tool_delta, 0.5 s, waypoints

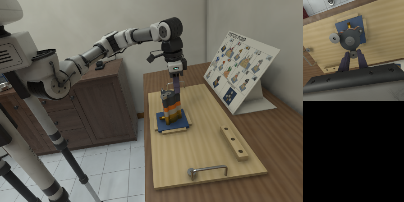R 47 327 607, 1 100 0, -1 0 100, 23. Base. Camera 504, -9 52 85, 99 17 0

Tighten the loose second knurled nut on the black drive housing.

R501501500500500562511
